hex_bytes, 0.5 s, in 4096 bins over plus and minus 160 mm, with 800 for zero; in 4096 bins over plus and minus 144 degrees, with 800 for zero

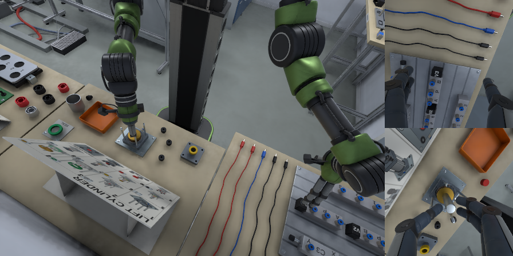R -148 608 411, -5 98 18, -25 -19 95, 24, tips 0 -20 145, 12 21 147, -12 21 146. L 435 586 224, 0 100 0, 36 0 93, 126, tips 0 75 145, 12 -74 147, -12 -74 147. Base. Camera 726, 9 82 56, 99 -10 0

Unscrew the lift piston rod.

8217DC805800800800EDB8008797FB8007AE8008007B3800800800800800800800000800800800800800800800800800800800800
